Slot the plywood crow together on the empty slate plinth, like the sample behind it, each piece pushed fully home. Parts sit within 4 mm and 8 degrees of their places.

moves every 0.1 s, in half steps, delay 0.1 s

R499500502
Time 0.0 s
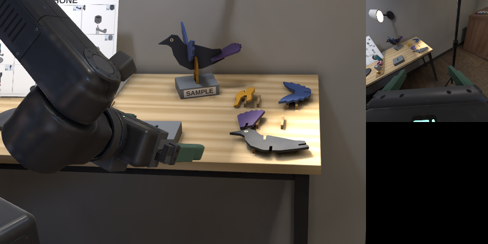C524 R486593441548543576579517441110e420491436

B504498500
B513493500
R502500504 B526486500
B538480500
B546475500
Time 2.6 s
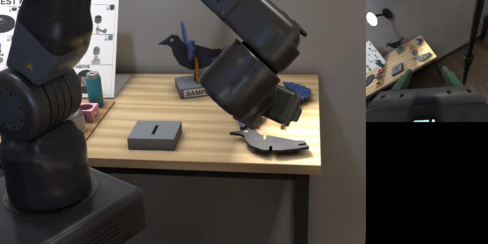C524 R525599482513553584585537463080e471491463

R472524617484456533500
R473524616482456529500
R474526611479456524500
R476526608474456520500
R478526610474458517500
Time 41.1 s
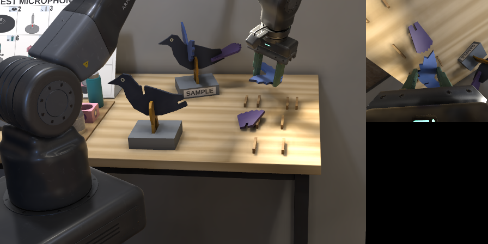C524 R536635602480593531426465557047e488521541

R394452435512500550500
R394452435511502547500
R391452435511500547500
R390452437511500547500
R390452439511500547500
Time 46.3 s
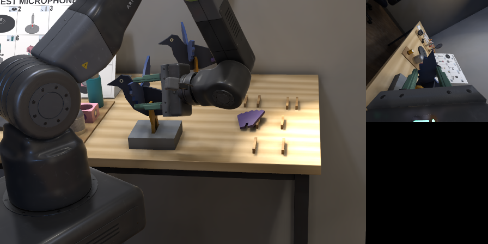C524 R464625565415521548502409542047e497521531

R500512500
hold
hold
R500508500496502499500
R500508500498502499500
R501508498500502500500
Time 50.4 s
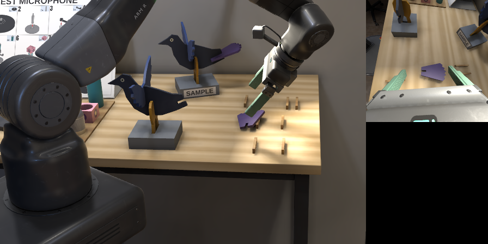C524 R534642585446582522520488597110e503534540

R532510517482506494500
R520506510488504496500
R510502503494502498500
R504500501498502499500
R500500500
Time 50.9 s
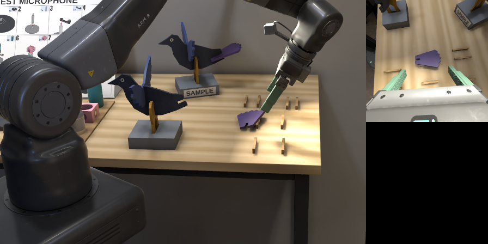C524 R541644589450586513525500597110e504539543

hold
hold
R492508501
R486518505
R475532509502500501500
R469542511
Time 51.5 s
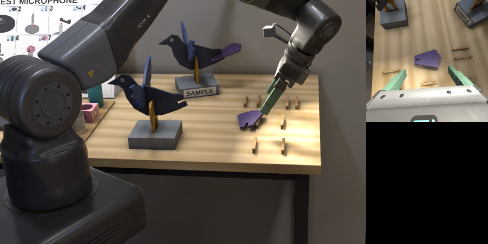C524 R539647590450586513525500597110e503541544

R473540509502500501500
R481530505
R486520502
R489514501
R492508501
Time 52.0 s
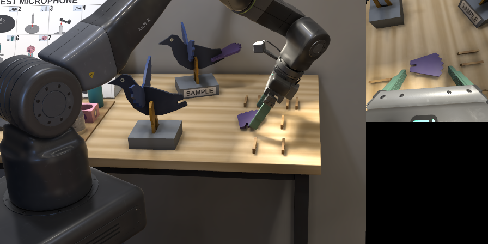C524 R534656592449585514525499597110e503544547

hold
hold
hold
R498500499500500500467
hold
hold
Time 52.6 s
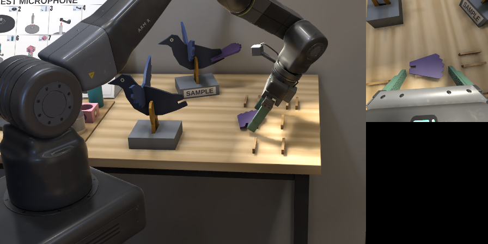C524 R533657592449585514525499597104e503544547

hold
hold
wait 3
R498482499
R497468498502502501500
R489456494512510504500
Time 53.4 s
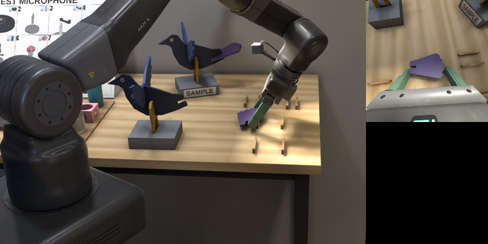C524 R533654592449585515526499597090e502542546

R482452491524518508500
R477452487533526513500
R473458486537532514500
R472462483537538511500
R474464482533542510500
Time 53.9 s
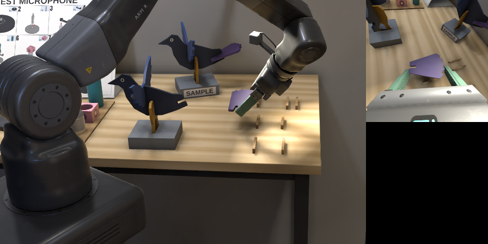C524 R526642589451570552552475582090e502527532

R474466477529546508500
R474468477526550505500
R476470476519550505500
R477472474513552503500
R477474472508554499500
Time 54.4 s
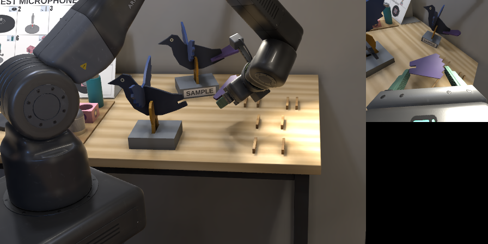C524 R520634582482553583583464542090e499515519

R475474467504554498500
R472474465497554498500
R468476463491552498500
R464478459488550499500
R462482460486546499500
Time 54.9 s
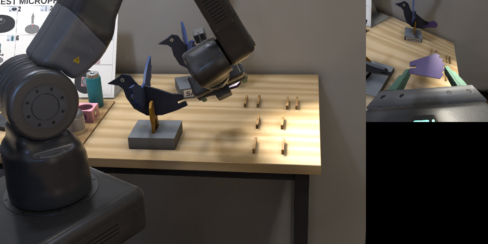C524 R512628572526557578592462497090e486502511

R465488467486534499500
R469494478490522500500
R474502487494514501500
R478506496496506499500
R484506500497502500500
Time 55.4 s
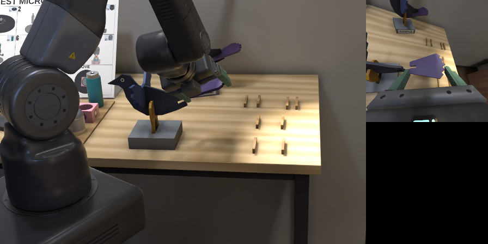C524 R504627567541564565590461483090e478497511

R490504500
R494502501
hold
hold
hold
R494500501
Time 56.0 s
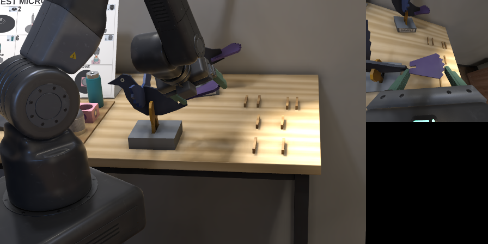C524 R503628567540564565590461482090e478498512

R490502503500500503500
R489502501
R492504501
R492504501
R492504501
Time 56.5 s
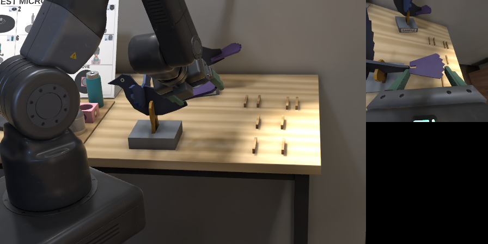C524 R500629568540565565591462482090e479498514

R490504500
R490506500
R489506501
R489506501
hold
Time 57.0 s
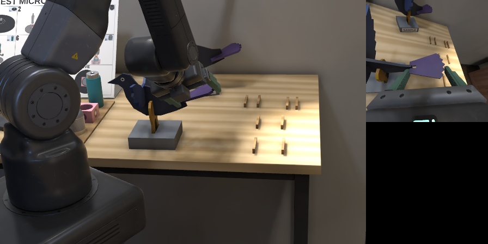C524 R499630568540564565591462482090e480500516

hold
hold
R492504501498498506500
R489508501497496510500
R489510501
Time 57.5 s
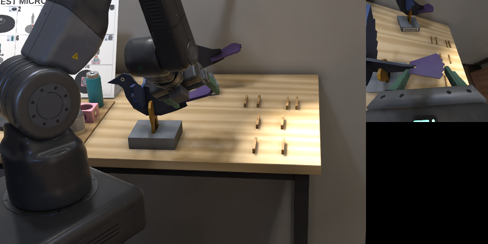C524 R498631568537566565592465483090e479500516

R492508501499498504500
hold
hold
hold
R493506499499500502500
R493510499499500504500
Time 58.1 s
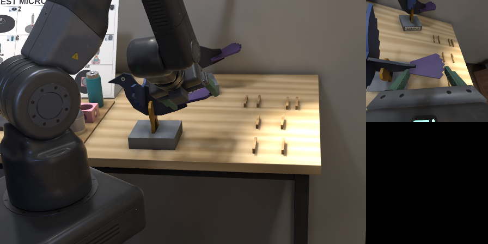C524 R497632569536567565593467483090e480500517

hold
R494504498
R494504498499498502500
hold
hold
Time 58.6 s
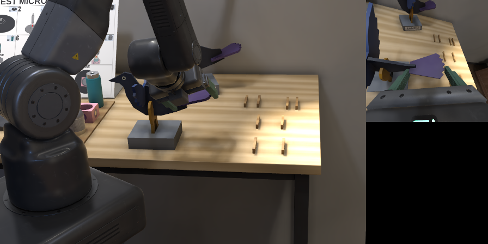C524 R497633568534568565594469483090e481501517

hold
R494504501499498507500
R494508501500498516500
R496508499501498518500
R497508498502498517500
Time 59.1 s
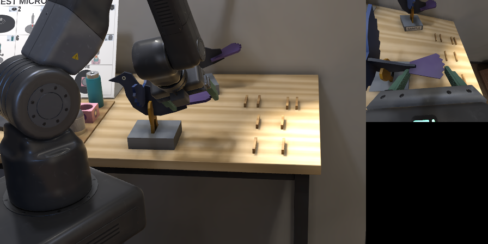C524 R497634568529569566596476483090e480500516

R498506499501500511500
R497502500499500502500
R496498499498500493500
R496498499497500485500
R496498499497498485500
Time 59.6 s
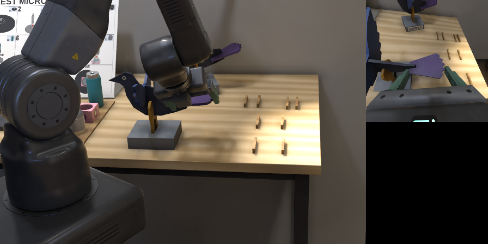C524 R497634568527570566596479482090e481501516

R497498500497498488500
R498498499
R498498499500500497500
hold
hold
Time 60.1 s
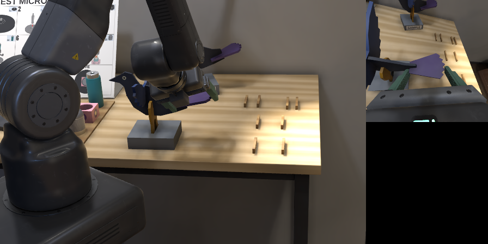C524 R497634568532568565594471483090e481501517

R494494501501498493500
R492490501501498486500
R493494499
R493502499500500500500
R492504501
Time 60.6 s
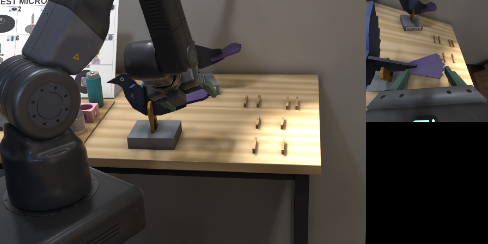C524 R496633569537566566592466483090e481502518

R490506500
R488506499
R488504499500498503500
hold
R494502501499500502500
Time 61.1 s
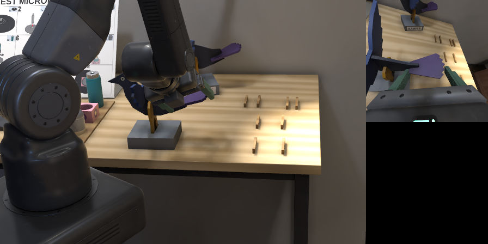C524 R495634569536566566593467483090e482502519

hold
hold
hold
R494500498
R493502499
R490502500
